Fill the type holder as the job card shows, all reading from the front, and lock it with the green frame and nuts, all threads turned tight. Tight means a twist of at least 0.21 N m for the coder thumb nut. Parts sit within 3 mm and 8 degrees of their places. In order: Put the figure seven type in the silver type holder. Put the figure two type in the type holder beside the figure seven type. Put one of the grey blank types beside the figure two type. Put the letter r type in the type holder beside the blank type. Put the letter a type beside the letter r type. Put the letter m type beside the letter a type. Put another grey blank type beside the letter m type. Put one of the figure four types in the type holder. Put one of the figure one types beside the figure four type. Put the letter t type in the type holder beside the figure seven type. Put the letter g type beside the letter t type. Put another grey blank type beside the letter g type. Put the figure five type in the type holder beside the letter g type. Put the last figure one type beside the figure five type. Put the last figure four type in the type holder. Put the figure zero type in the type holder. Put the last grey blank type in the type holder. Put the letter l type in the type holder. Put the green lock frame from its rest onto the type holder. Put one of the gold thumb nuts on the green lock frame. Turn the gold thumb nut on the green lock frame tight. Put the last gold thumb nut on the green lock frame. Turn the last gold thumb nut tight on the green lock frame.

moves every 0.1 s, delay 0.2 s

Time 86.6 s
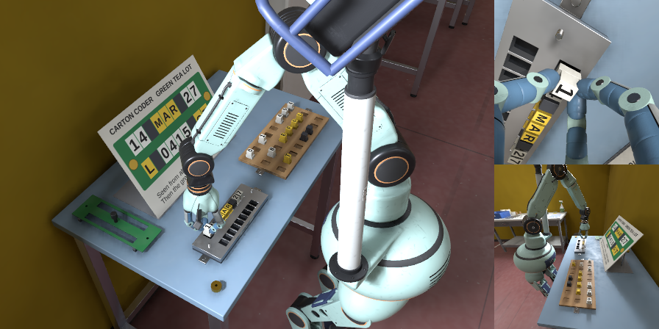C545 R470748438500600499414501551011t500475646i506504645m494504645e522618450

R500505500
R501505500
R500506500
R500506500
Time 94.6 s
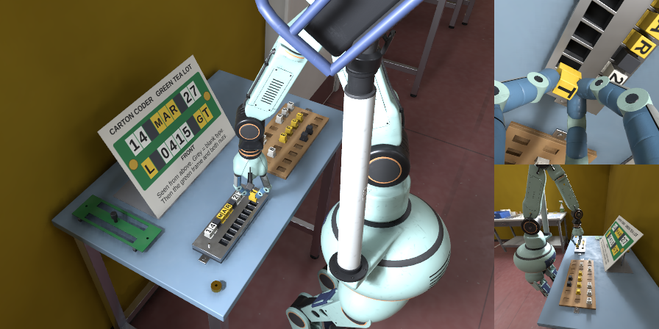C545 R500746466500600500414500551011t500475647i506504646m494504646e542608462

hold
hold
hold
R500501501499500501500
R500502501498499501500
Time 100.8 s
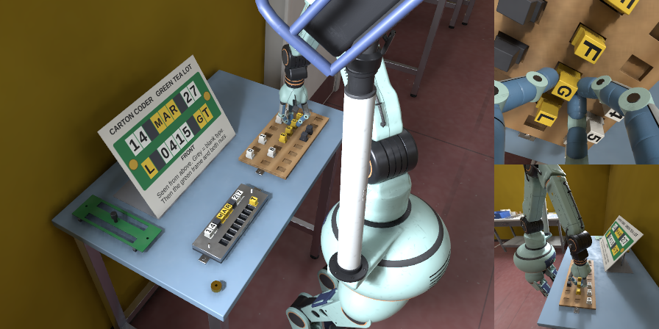C545 R535753553500600500414500551013t500473647i507505646m493505646e552622503

Rt500509497i493494495m508494495
Rt500510497i492493495m509493495
Rt500511496i491492494m510492494
hold
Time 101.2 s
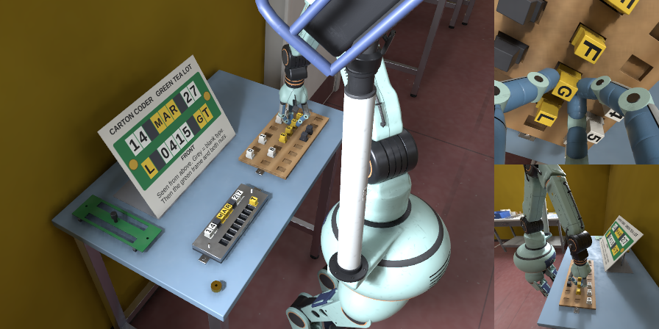C545 R535753553500600500414500551011t500474647i506504646m494504646e552622503

hold
R500491500
R499482499
R498474495
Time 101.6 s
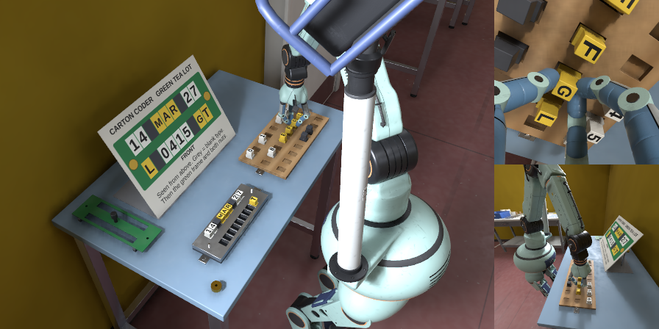C545 R535753553500600499414500551011t500474647i507504646m494504646e552622503

R495472489
R490480476
R484490462
R481496454
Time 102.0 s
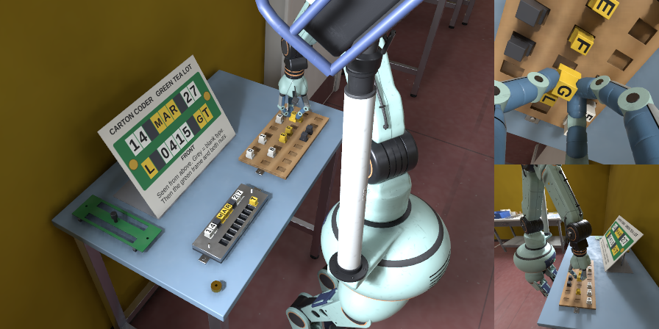C545 R533742549500600500414500551011t500474647i507504646m494504646e554617496

R480498451
R479500450
R479500450
R479500449
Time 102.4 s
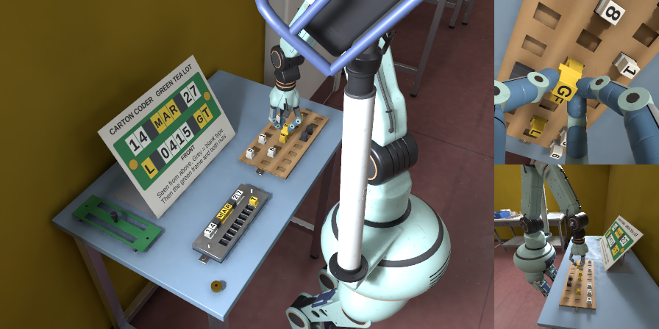C545 R525740529500600500414500551011t500474647i507504646m494504646e553610484

R479500450
R479500450
R479500450
R479500450
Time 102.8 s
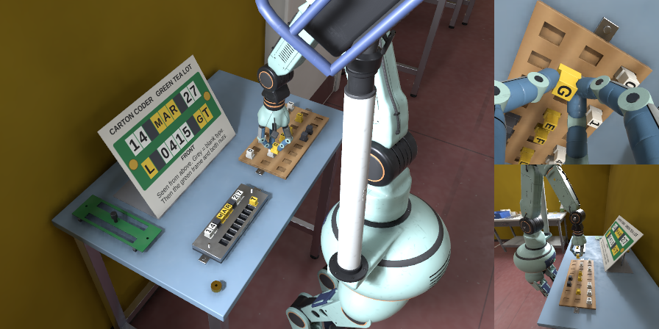C545 R516740506500600500414500551011t500474647i507504646m494504646e552607474

R478500449
R478500448
R479500449
R480501453
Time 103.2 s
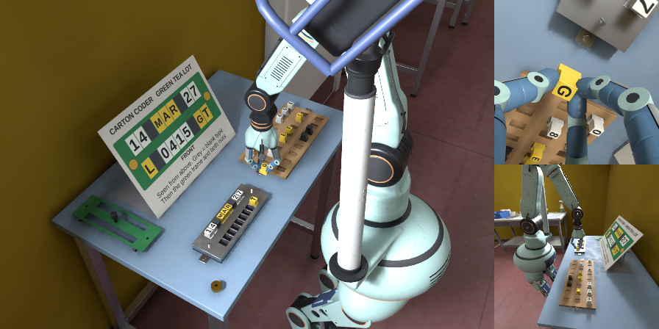C545 R507740484500600501414500551011t500474647i507504646m494504646e551606467

R482503457
R487507470
R492511484
R497514494
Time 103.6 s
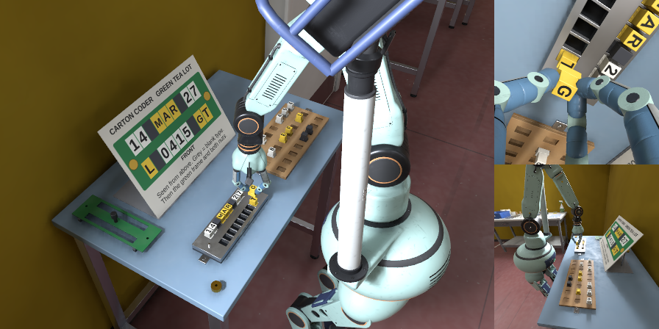C545 R499741464500600501414500551011t500474647i507504646m494504646e547606461

R499514498
R500512500
R500508500
hold
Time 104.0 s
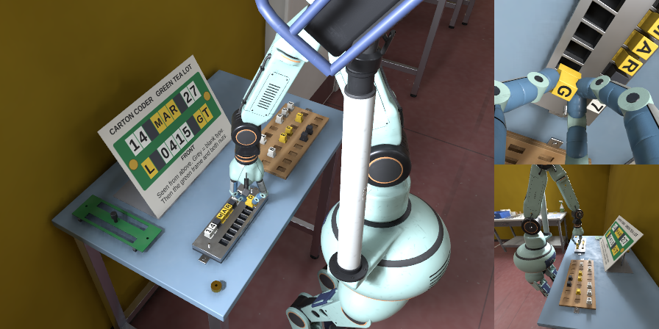C545 R498747462500600500414500551011t500474647i507504646m494504646e541609461

hold
hold
R499501500
R499502500499501498500
R499503500
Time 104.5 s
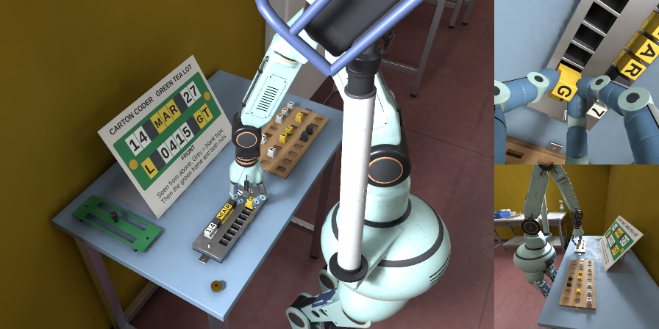C545 R498748462500600499414500551011t500474647i507504646m494504646e539609461

R500504500499501499500
R500505500
R500506500
R500506500
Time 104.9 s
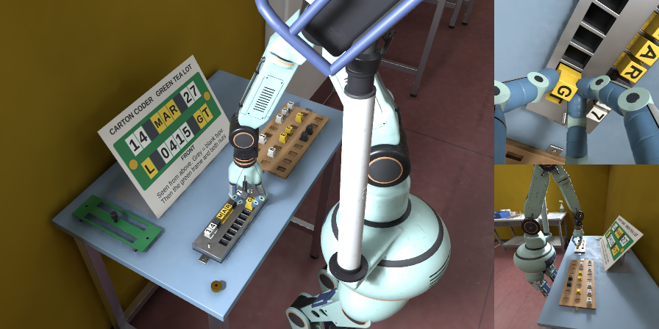C545 R497749462502600498415502552011t500474647i507504646m494504646e537610462

R500505500
R500505500
hold
hold
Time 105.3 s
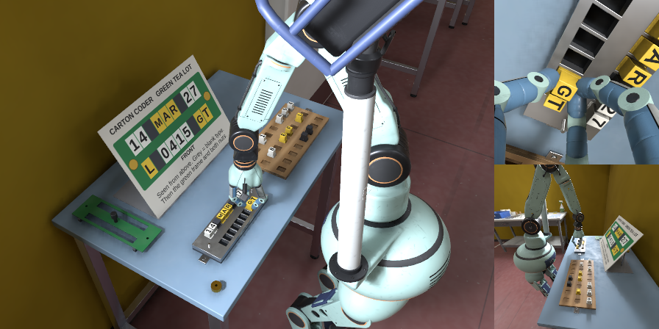C545 R497752462502600498415503552011t500474647i507504646m494504646e534612462

hold
Rt500487500i506504500m494504500
Rt500488499
Rt500490498i506504500m494504500
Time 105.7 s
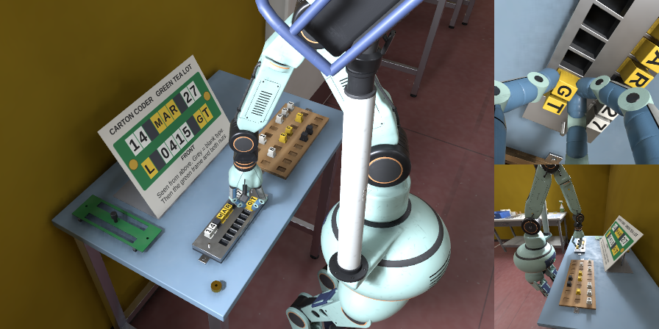C545 R497753462502600498415503552011t500474647i507504646m494504646e534612462

Rt500489499i505503501m494503501
Rt500495500m497501501
Rt500498501i501501501
hold
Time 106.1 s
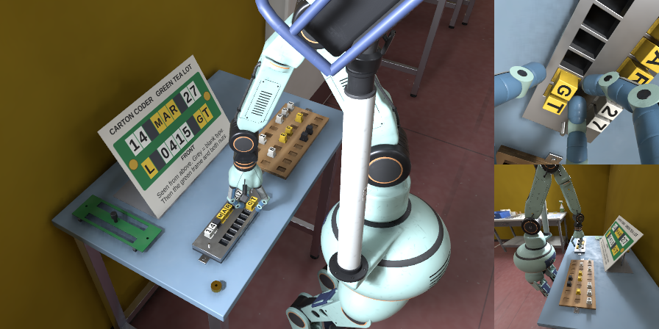C545 R497753462502600498415503552031t500460646i513507646m487508646e534612462

Rt500502500
Rt500501500
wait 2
R500493500
R501486501
R503481504
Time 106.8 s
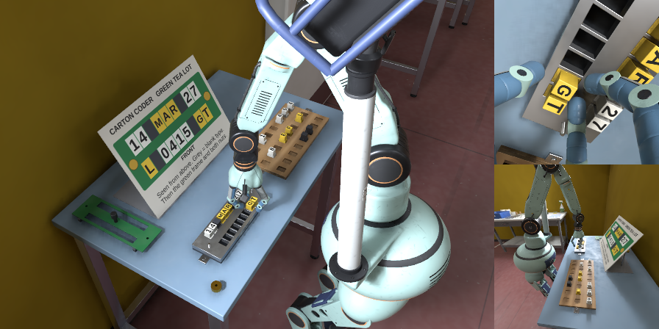C545 R497752462502600498415503552032t500460646i514508647m486508647e534612462

R506479510
R513484522
R520491534
R524497541
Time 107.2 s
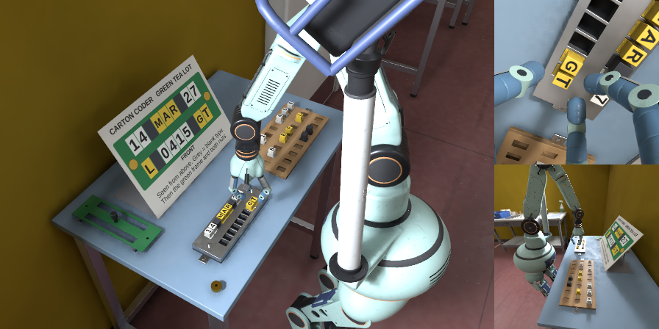C545 R499745464501600498415502552032t500460647i514508647m486508647e542608462

R525500543501500500500
R526500545
R526500545
R527500545502499500500
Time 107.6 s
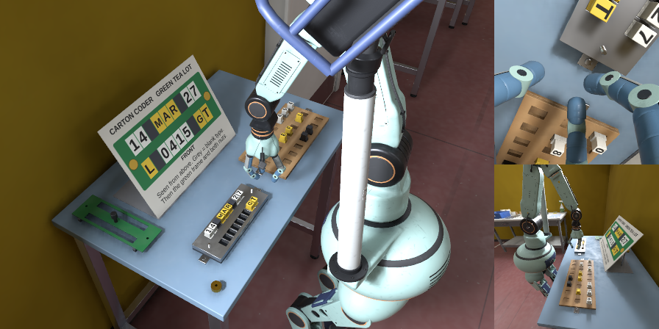C545 R510743483501600498415502552032t500460647i514508647m487508647e550606466

R527500545
R527501545
R527501546
R527500546
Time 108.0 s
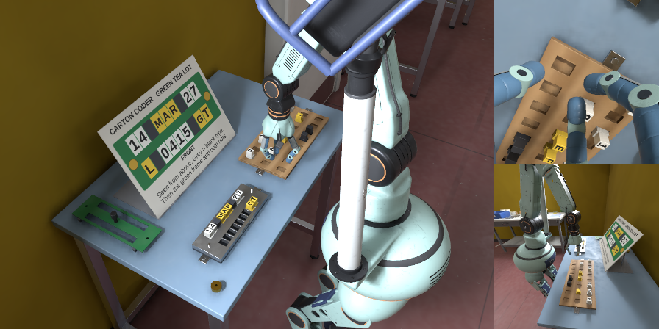C545 R521742502500600498414501552032t500460647i514508647m487508647e554606471

R526501544501500500500
R527502545
R526504544
R522509537
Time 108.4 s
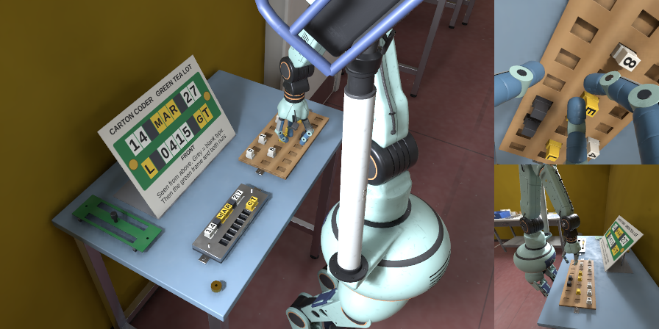C545 R533743522499600499414500552032t500460647i514508647m487508647e556608479

R516514528
R509518516
R503519505
R500515501
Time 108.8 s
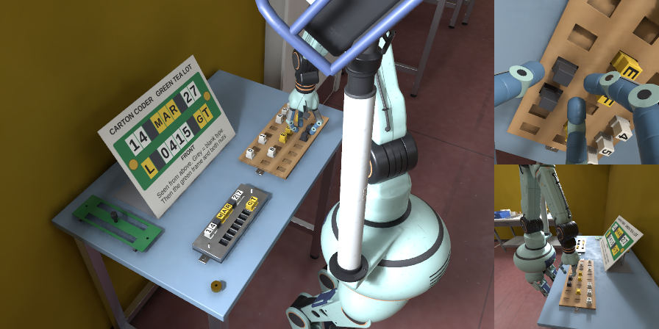C545 R541747537499600499414500552032t500460647i514508647m487508647e557612490

R500510500501499500500
R500505500
hold
hold
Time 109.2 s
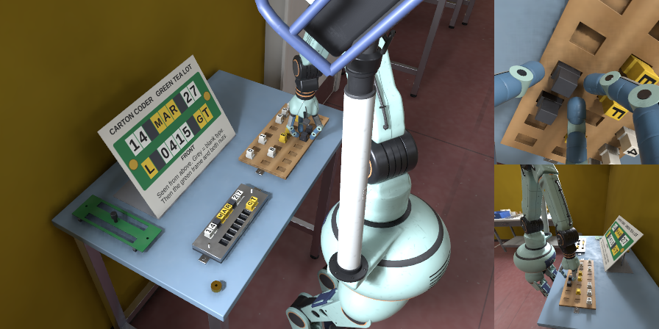C545 R542753537500600499414500551032t500460647i514508647m487508647e555616496

R500500500t500510500i493495499m508496499
Rt500513500
Rt500513500i493496499m507496499
Ri496498499
Rt500505500i497499499
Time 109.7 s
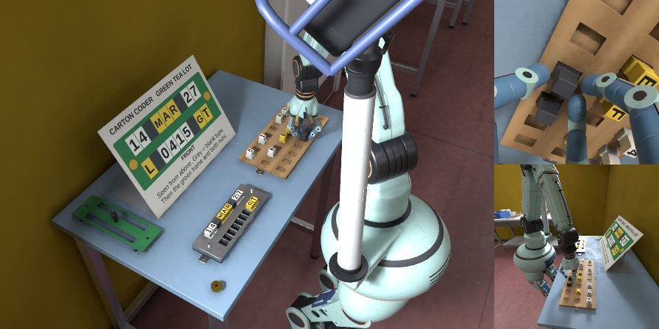C545 R542753537500600500414500551020t500468647i510505646m491505646e555616496

Rt500506499i495498498m503498498
Rt500508498i494496497m504496497
Rt500510498i492495496m506495496
Rt500510497i492493495m507494495
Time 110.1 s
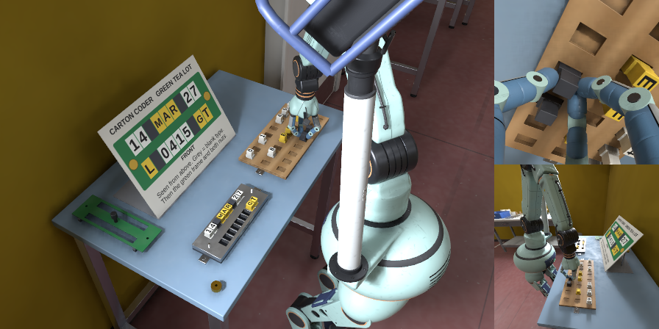C545 R542753537500600500414500551013t500474647i507505646m493505646e555616496

Rt500511496i491492494m509492494
Ri491490493m510491493
hold
R500499500
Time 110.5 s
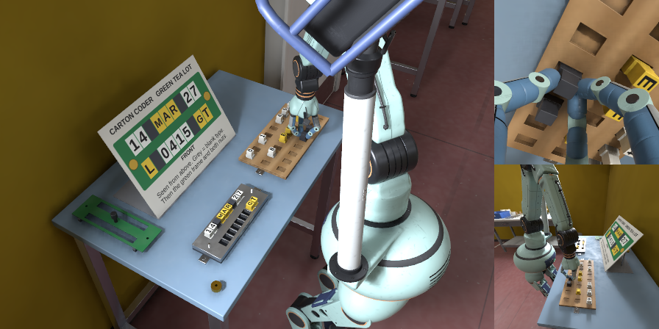C545 R542753537500600500414500551011t500475648i506505646m493504646e555616496

R500492500
R500482499
R498474496
R494472491
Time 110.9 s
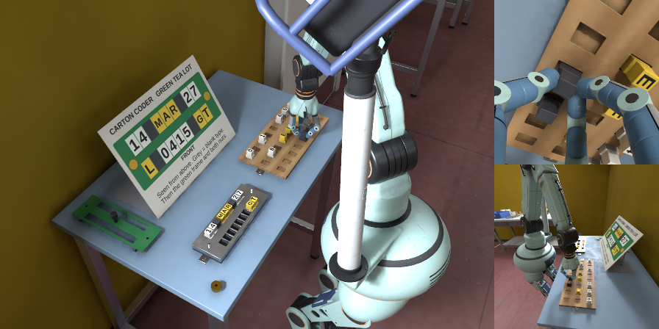C545 R542752537500600500414500551011t500474648i506503646m494503646e555615495

R487480479
R480489467
R476496460
R474499456
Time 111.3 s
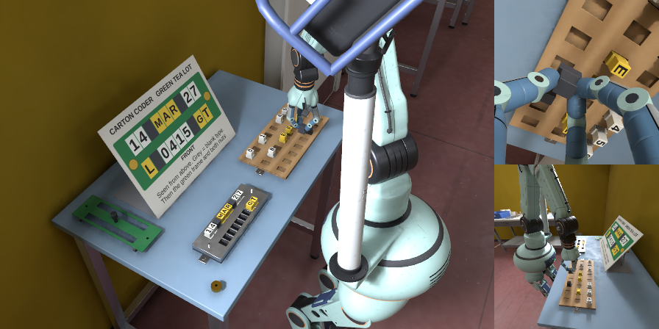C545 R539741532500600500414500551011t500474648i506503646m494503646e558609484

R473500456
R473500456
R473500455
R474500456
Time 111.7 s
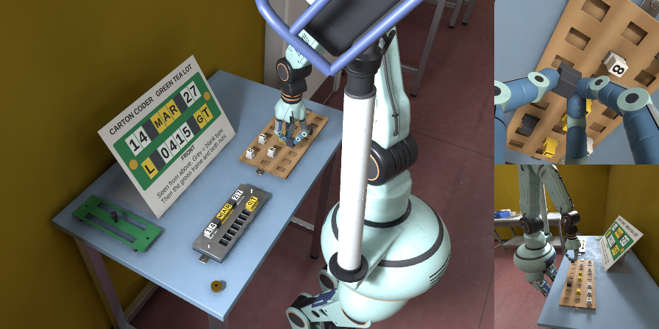C545 R529740516500600500414500551011t500474648i506503646m494503646e557606474

R474500456
R473501455
R474501456
R474500456
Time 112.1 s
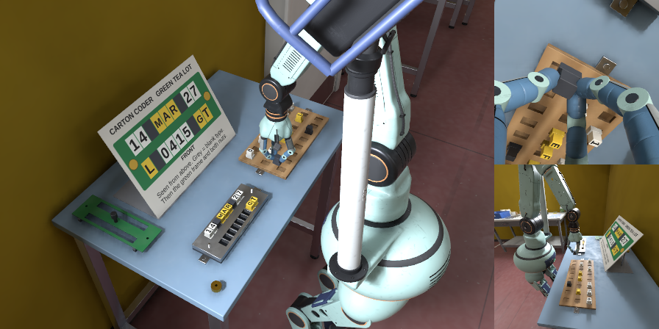C545 R518740497500600501414500551011t500474648i506503646m494503646e555605467

R473500455
R474501456
R475502458
R477503461
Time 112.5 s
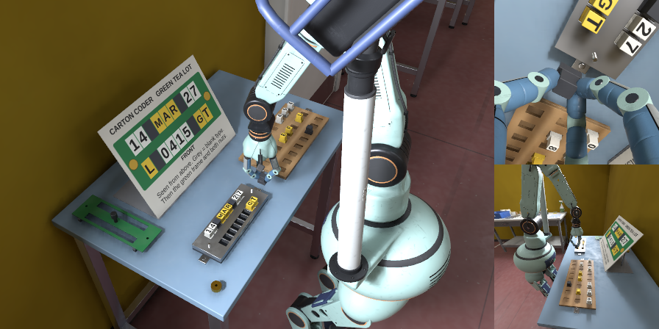C545 R505740475500600501414500551011t500474648i506503646m494503646e551605463

R483507473
R491511486
R496513495
R499514499
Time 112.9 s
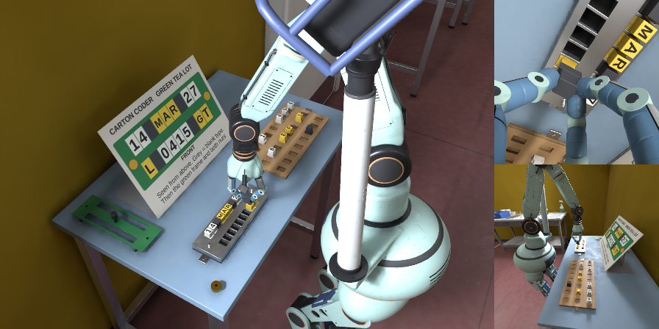C545 R496741459500600501414500551011t500474648i506503646m494503646e544607459

R500512500
R500508500
R500504500
hold
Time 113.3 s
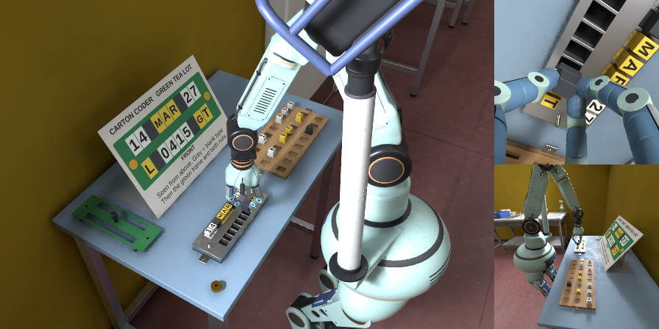C545 R495747458500600500414500551011t500474648i506503646m494503646e538610459

R500500500
hold
hold
R500501500499500499500
R500502499498500498500
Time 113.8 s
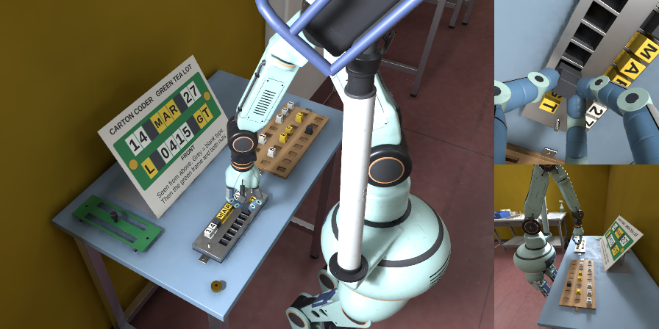C545 R495748458500600500414500551011t500474648i506503646m494503646e537610459

R500503500
R500505500
R500505500
R500505500
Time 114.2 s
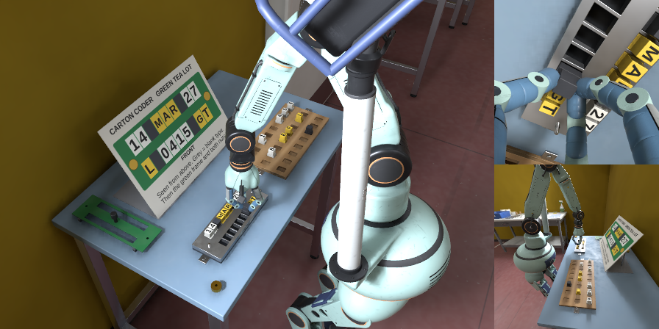C545 R495749457502600498414502551011t500474648i506503646m494503646e536611460

R500506500
R500506500
R500503500
hold
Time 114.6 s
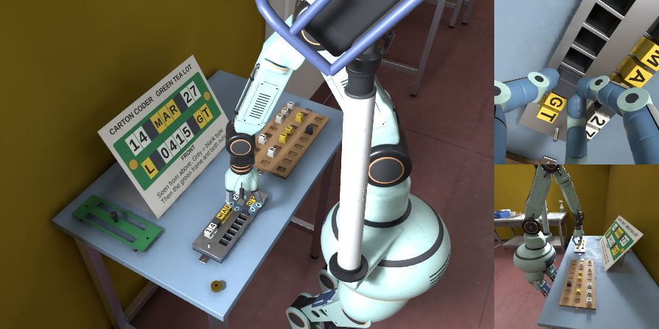C545 R495752457502600498414503551011t500474648i506503646m494503646e534612460

hold
Rt500487500i506504500m494504500
Rt500489498
Rt500491497i506504500m494504500
Rt500487499i507504501m494503501
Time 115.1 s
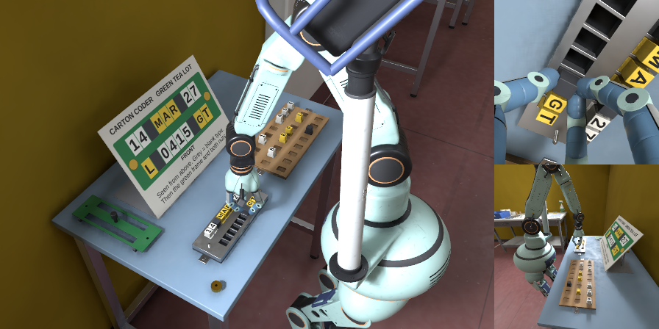C545 R495752457502600498414502551012t500473648i507503646m494503645e533612460

Rt500493501i503502501m497501501
R500501500t500497501i501501501
Rt500503501m500500501
Rt500503500
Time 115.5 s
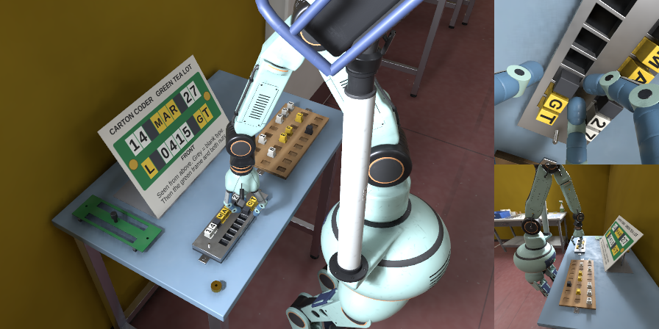C545 R495752457502600498414502551034t500457646i514508646m487508646e533612460

hold
hold
R500493500
R500486501
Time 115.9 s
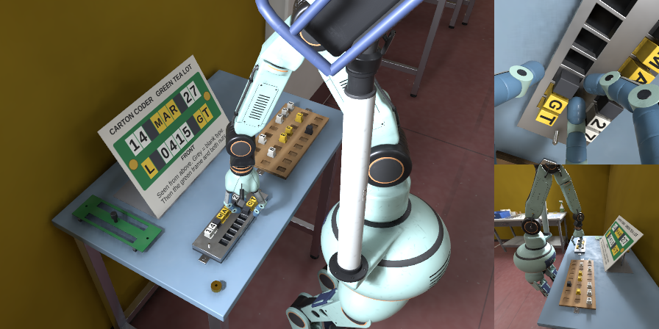C545 R495752457502600498414502551032t500460647i513508647m486508647e533613460

R501480504
R504479511
R508484526
R511492540
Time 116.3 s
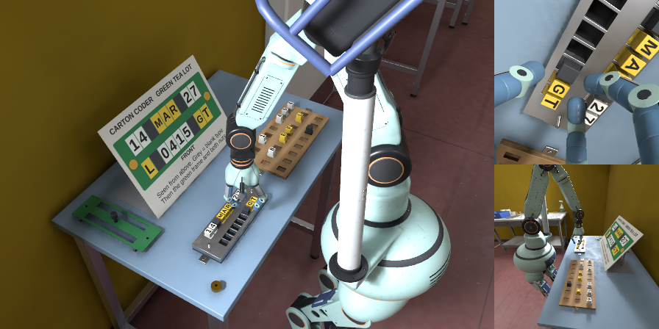C545 R495746459501600498414502551031t500460647i513508647m486507647e538610460

R513497548
R515500551501500500500
R516501552
R516500552
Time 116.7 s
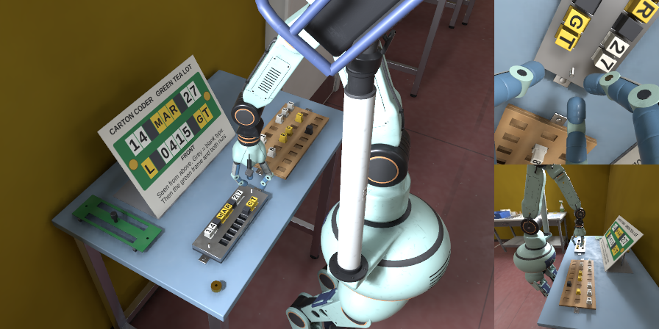C545 R501742476501600497414502551031t500460647i513508647m486507647e545607465

R515500552
R515500554
R516501554
R516501553502500500500
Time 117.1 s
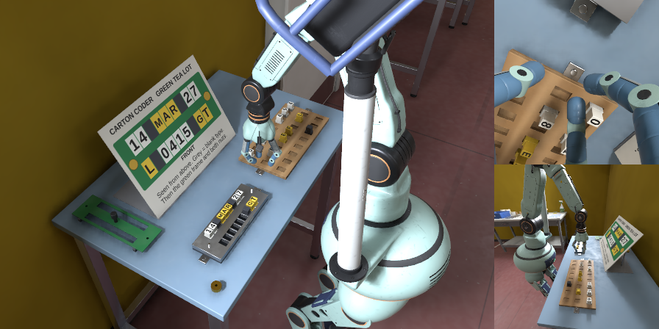C545 R507742499501600497414502551031t500460647i513508647m486507647e547608472

R516501552
R516501552
R516501553
R515501553
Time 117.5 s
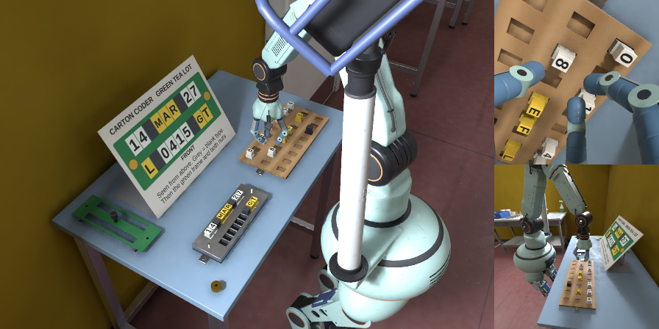C545 R514742522500600498414501551031t500460647i513508647m486507647e548611481

R515501553
R516501553
R516501552501501500500
R515503551
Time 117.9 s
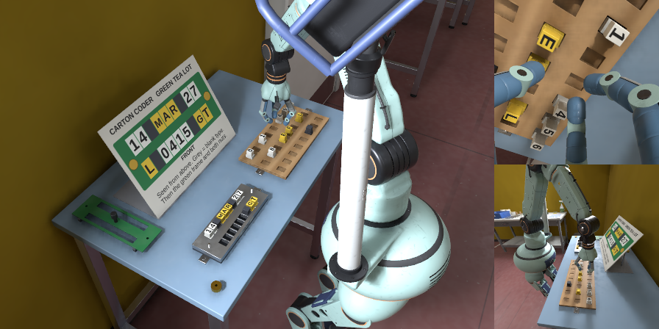C545 R521743546500600498414501551031t500460647i513508647m486507647e549617493

R512509542502500500500
R509515531
R505518517501500500500
R502518506
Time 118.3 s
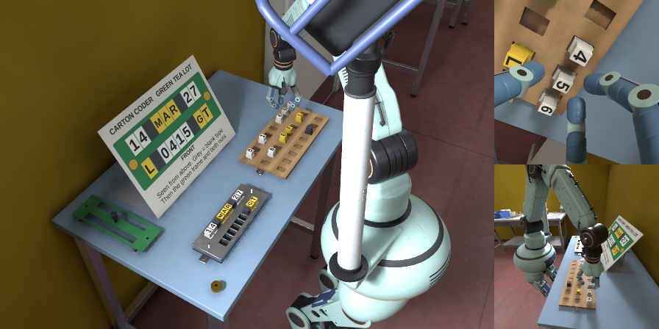C545 R527745566500600499414501551031t500460647i513508647m486507647e550624505

R501515501
R500511500
hold
hold
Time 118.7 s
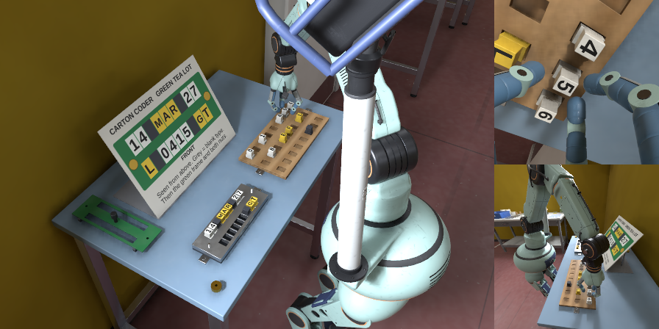C545 R528752569500600499414500551031t500460647i513508647m486507647e549630510

R500500499
hold
Rt500510500i493495499m508496499
Rt500513500
